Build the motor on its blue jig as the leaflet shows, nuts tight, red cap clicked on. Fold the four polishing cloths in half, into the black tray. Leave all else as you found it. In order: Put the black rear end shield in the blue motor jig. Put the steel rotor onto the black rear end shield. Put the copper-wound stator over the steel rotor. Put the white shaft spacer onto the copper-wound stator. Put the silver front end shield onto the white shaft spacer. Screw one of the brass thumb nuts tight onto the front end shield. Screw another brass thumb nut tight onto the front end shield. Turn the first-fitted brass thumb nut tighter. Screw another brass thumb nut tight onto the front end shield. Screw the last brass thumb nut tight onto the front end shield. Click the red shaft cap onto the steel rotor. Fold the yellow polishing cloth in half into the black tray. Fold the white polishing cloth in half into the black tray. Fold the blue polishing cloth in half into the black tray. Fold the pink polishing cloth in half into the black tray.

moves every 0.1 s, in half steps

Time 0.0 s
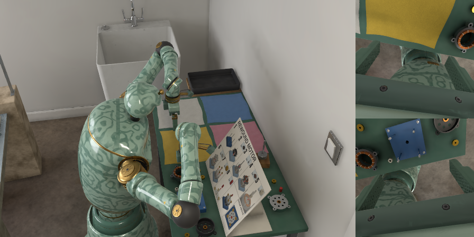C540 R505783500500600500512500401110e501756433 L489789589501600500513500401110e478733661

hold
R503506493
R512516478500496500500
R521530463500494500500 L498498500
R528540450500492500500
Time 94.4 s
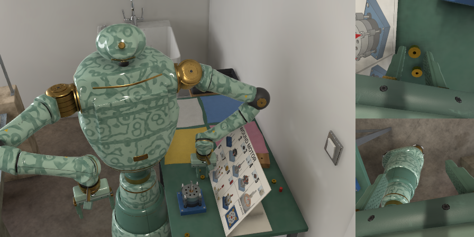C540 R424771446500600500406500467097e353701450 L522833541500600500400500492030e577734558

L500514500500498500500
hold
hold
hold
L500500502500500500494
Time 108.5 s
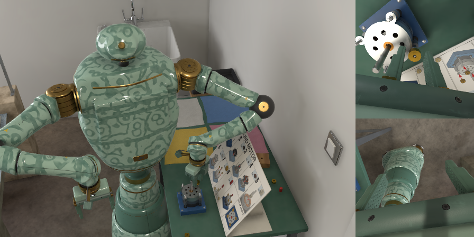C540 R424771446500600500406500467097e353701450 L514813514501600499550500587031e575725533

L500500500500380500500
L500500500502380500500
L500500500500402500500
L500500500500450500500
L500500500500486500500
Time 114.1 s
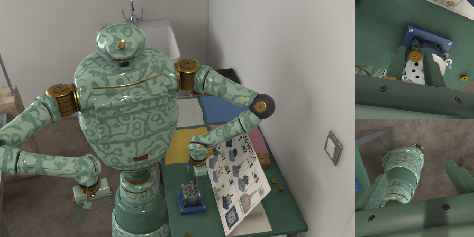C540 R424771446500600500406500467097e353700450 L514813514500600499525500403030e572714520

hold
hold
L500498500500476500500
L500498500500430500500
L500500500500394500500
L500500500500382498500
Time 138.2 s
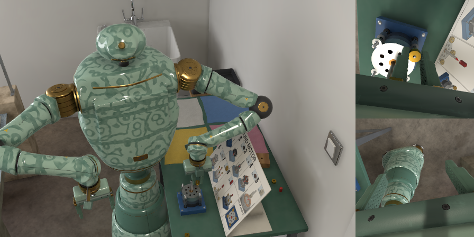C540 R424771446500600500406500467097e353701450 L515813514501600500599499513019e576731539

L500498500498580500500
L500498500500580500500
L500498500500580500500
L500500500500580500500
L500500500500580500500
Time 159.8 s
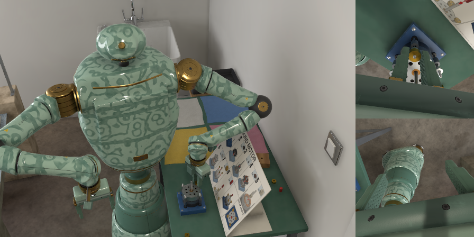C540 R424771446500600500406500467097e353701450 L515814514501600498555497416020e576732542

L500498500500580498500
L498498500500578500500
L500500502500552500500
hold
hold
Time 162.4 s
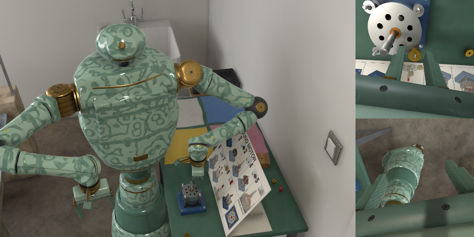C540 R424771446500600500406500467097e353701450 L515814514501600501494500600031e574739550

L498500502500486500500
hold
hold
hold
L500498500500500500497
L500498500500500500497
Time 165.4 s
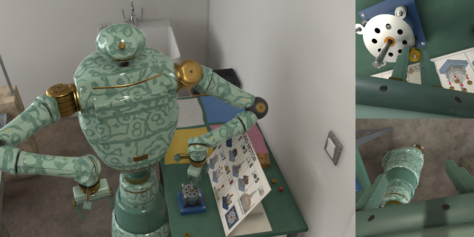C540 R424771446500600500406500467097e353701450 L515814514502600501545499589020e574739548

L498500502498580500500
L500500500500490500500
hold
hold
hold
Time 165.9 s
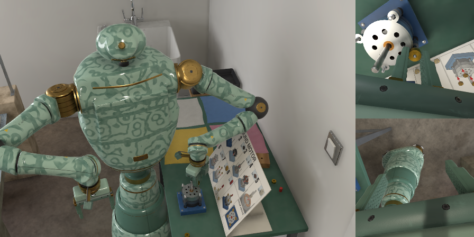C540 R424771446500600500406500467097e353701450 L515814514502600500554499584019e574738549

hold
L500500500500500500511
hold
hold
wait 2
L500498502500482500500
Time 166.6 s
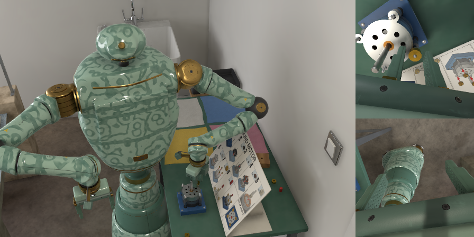C540 R424771446500600500406500467097e353701450 L515814514502600500553499585030e574738548

L498498502500446500500
L498500500500418500500
L500500500500408500500
L500500500500424500500
L500500502500460500500
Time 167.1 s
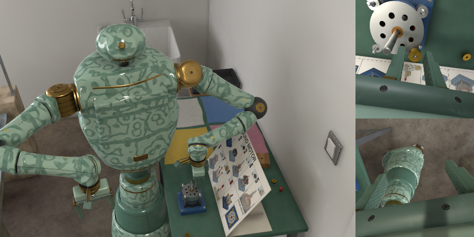C540 R424771446500600500406500467097e353701450 L515814514501600500489500599030e573740550

hold
hold
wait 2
L500498502500500500492
hold
L500500500500500500492
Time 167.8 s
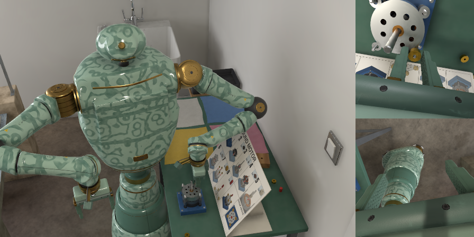C540 R424771446500600500406500467097e353701450 L515813514501600500488500599022e573740551

hold
L500500500500500500492
hold
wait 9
L500500500500504500500
L500500500500512500500
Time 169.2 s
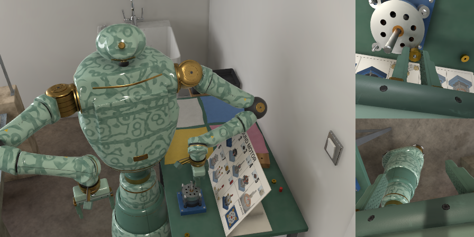C540 R424771446500600500406500467097e353701450 L515813514501600500490500599019e573740551

L500500500500520500500
L500500500500522500500
L500500500500522500500
L500500500500518500500
L500500500500512500500
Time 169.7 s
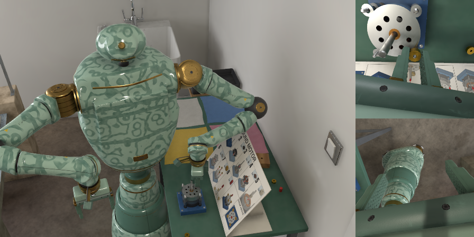C540 R424771446500600500406500467097e353701450 L515813514502600500507500600019e574740550

L500500500500510500500
L500500500500508500500
L500500500500508500500
L500500500500508500500
L500500500500510500500
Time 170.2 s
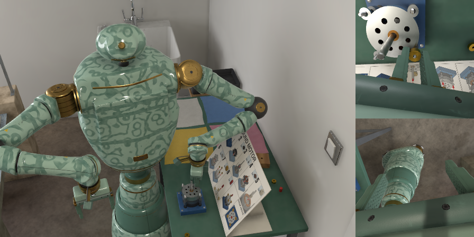C540 R424771446500600500406500467097e353701450 L515813514502600500513500599019e574740550

L500500500500510500500
L500500500500498500500
hold
hold
hold
hold
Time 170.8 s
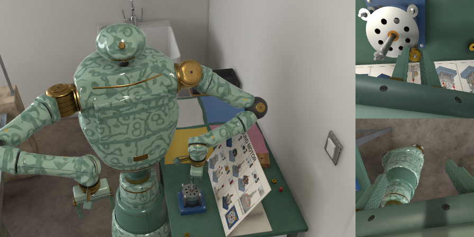C540 R424771446500600500406500467097e353701450 L515813514502600500513500599019e574740550

L500500500500500500512
hold
hold
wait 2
L500498502500486500500
L500498502500456500500
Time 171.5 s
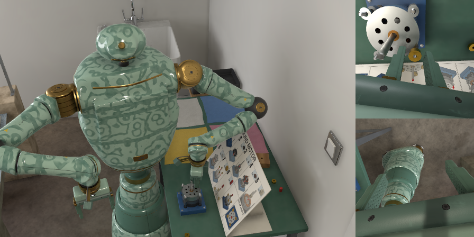C540 R424771446500600500406500467097e353701450 L515813514501600500509500600031e574740550

L500500500500448500500
L498500500500470500500
L498500500500492500500
hold
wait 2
L502500500500500500469
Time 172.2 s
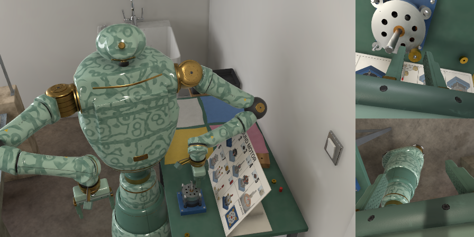C540 R424771446500600500406500467097e353701450 L515814514501600500485500599031e573740551

hold
hold
hold
hold
hold
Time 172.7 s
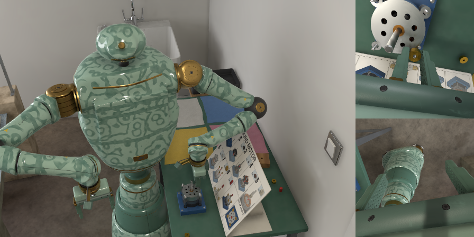C540 R424771446500600500406500467097e353701450 L515814514501600501485500599019e573740551

L500498500
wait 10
L500498500500504500500
L500498500500514500500
L500498500500520500500
L500498500500522500500
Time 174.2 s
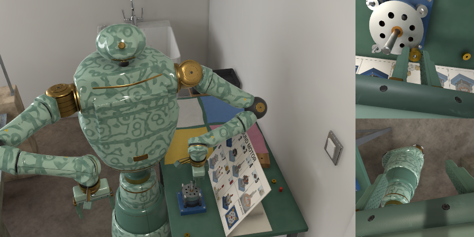C540 R424771446500600500406500467097e353701450 L515814514501600501495499600019e573740551

L500498500500522500500
L498498500500518500500
L498498500500512500500
L500498500500508500500
L500498500500508500500
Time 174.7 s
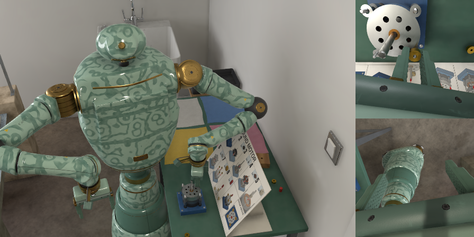C540 R424771446500600500406500467097e353701450 L515814514502600501508499600019e573740550

L500498500500510500500
L500498500500516500500
L500498500500520500500
L500498500500520500500
L500498500500516500500
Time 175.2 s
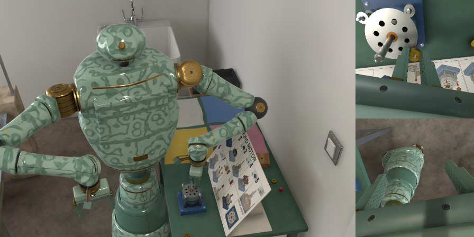C540 R424771446500600500406500467097e353701450 L515814514502600501521499598019e574740550

L500498500500512500500
L500498500500508500500
L500498500500508500500
L500498500500510500500
L498498500498510500500
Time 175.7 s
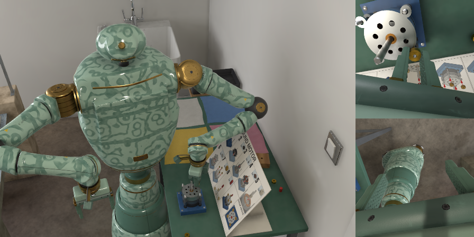C540 R424771446500600500406500467097e353701450 L515814514502600500529499596019e574739550

L498498500498508500500
L498498500500508500500
L500500500500498500500
hold
hold
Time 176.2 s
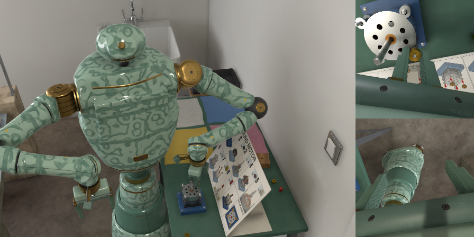C540 R424771446500600500406500467097e353701450 L515814514502600500529499596019e574739550

hold
hold
L500500500500500500512
hold
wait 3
L500498502500500502494
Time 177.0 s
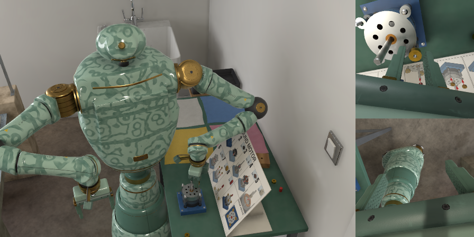C540 R424771446500600500406500467097e353701450 L515814514502600500529499596031e574740550

L500498502500498502500
L500500502500496502500
hold
L500498500500498502500
L500498500500496502500
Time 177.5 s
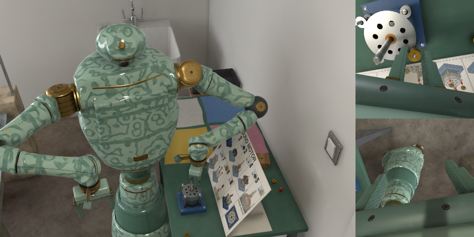C540 R424771446500600500406500467097e353701450 L515814514500600500527500596025e574739551

hold
hold
hold
L500500502500500500475
hold
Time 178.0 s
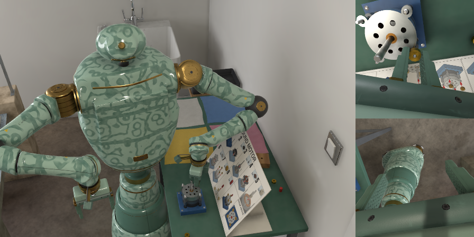C540 R424771446500600500406500467097e353701450 L515813514500600500526501597019e574739551

hold
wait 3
L500500502502480500500
L500500502502458500500
L500500502502448500500
L500500502500448500500
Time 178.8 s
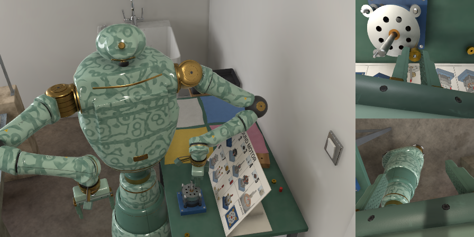C540 R424771446500600500406500467097e353701450 L515813514499600500502500600019e574739552

L500500502500448500500
L500500502502448500500
L500500502502448500500
L500500502502448500500
L500500502502448500500
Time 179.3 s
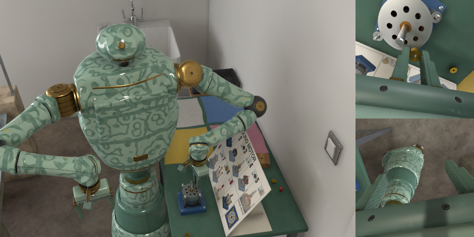C540 R424771446500600500406500467097e353701450 L515813514500600499456501590019e573740553

L500500502502448500500
L500500500502448500500
L500500500502448500500
L500500500502448500500
L500500500502448500500
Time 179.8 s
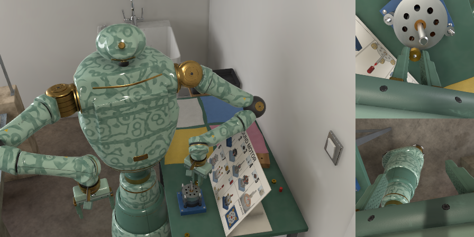C540 R424771446500600500406500467097e353701450 L515813514500600499419501559019e573742554

L500500500502450500500
L500500500502450500500
L500500500502448500500
L500500500500448500500
L500500500500450500500
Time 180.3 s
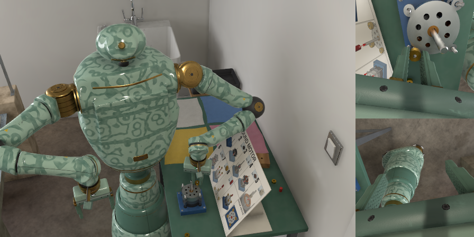C540 R424771446500600500406500467097e353701450 L515813514500600500401501514019e572743555

L500500500500450500500
L500500500500448500500
L500500500500450500500
L500500500502450500500
L500500500502452500500
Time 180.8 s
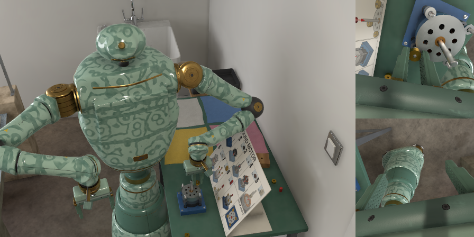C540 R424771446500600500406500467097e353701450 L515813514501600500405500468019e571744557

L500500500500470500500
L500500500500490500500
hold
hold
L500500500500500500513
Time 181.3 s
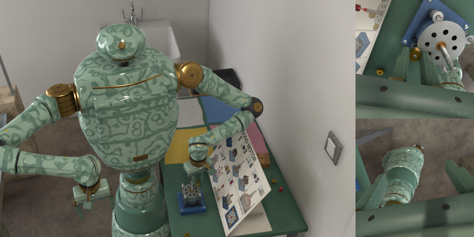C540 R424771446500600500406500467097e353701450 L515813514501600500411500455019e571745557

hold
hold
hold
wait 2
L502482500
L505466495500502500500
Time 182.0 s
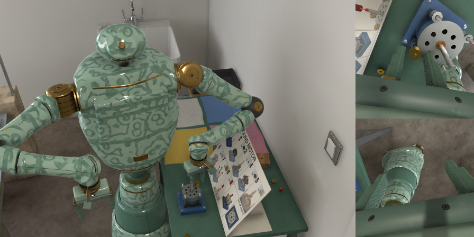C540 R424771446500600500406500467097e353701450 L515811514500600500410500456032e572744557

L516462481500506500500
L527466466500510500503
L533476451500514502500
L531488441500516502500
L519500432500516500500
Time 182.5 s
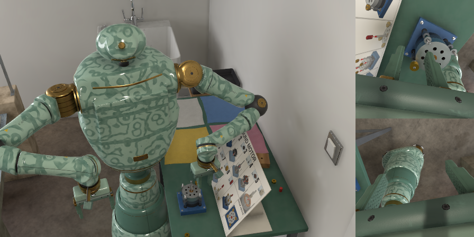C540 R424771446500600500406500467097e353701450 L522805502499600500406499466035e574739553

L502506425500516500500
L492510423498516500500
L488514424498516500500
L483518430498514500500
L473522436498512500500
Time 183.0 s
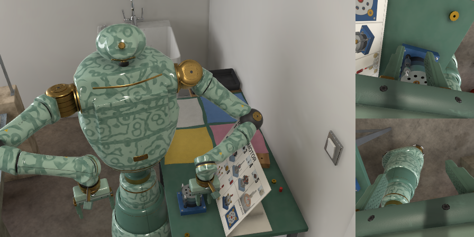C540 R424771446500600500406500467097e353701450 L519809482499600500402499480035e568745538

L462526442498510500500
L453530445500510500503
L451532446500508500500
L453534448498508500500
L457540455498506500500
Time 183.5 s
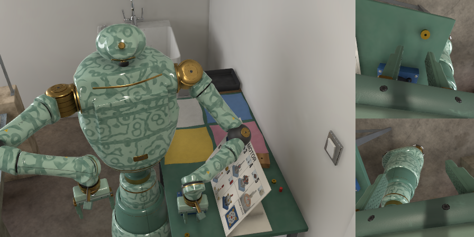C540 R424771446500600500406500467097e353701450 L507818467499600501401499488038e555752523

L466546465498504500500
L475544479
L487534492498502500500
L494520499
hold
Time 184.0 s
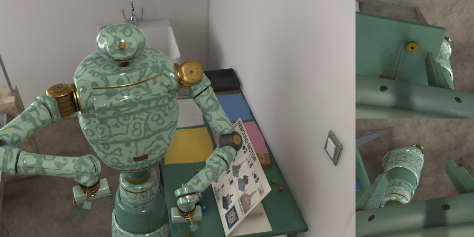C540 R424771446500600500406500467097e353701450 L502826463500600500401500490038e546757519

L500500500
hold
Le505492495
Le513474482
L500500502e520458469
Le521448463
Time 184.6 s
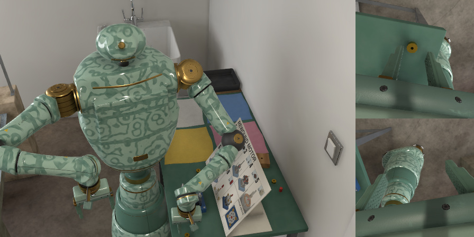C540 R424771446500600500406500467097e353701450 L502827463500600500401500490038e548752516

Le516446460
L502498502e511444461
Le505444460
Le499444459
L500500502e494444458
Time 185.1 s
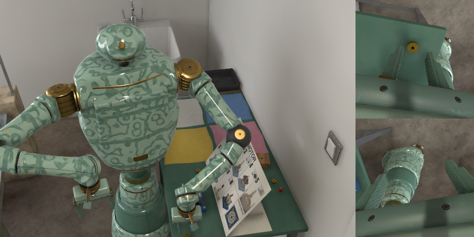C540 R424771446500600500406500467097e353701450 L502826463500600499401500490038e551737505

L500500502502500500500e487444459
L502498500e486452465
Le491472482
hold
hold
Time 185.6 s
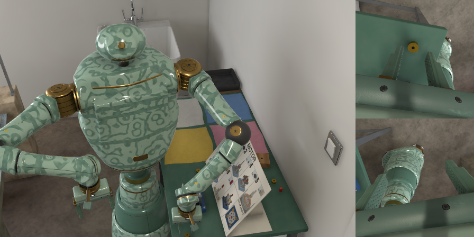C540 R424771446500600500406500467097e353700450 L502826463499600500401499490038e548728498

L500500502
hold
L500504502500498500496
L502508502500496500500
L502516502500494498496
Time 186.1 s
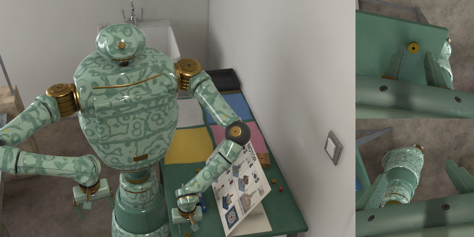C540 R424771446500600500406500467097e353700450 L503828463500600500401500488030e548729499

L502522502500492498500
L502526502500492500500
L502526500500494500500
L500524502
L500516500
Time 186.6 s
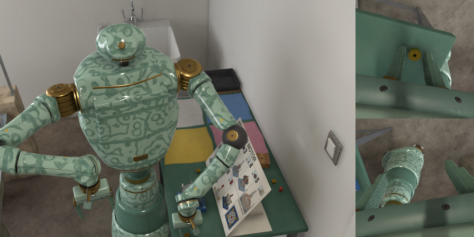C540 R424771446500600500406500467097e353700450 L503835464500600500401500483030e546733499

L500510500
hold
hold
hold
L500498502500500500495
hold
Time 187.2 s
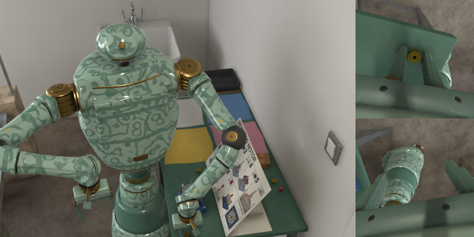C540 R424771446500600500406500467097e353700450 L503835464500600500401500483025e545734499

hold
hold
L500500500500500500494
hold
L500500502498500500494
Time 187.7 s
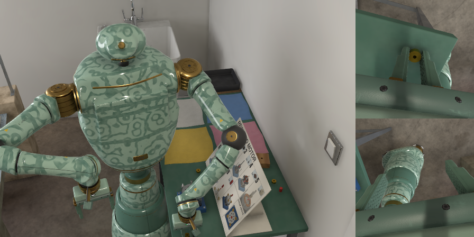C540 R424771446500600500406500467097e353700450 L503835464500600500401500483019e545734499

hold
hold
L500500500
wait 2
L500484502
L501466506
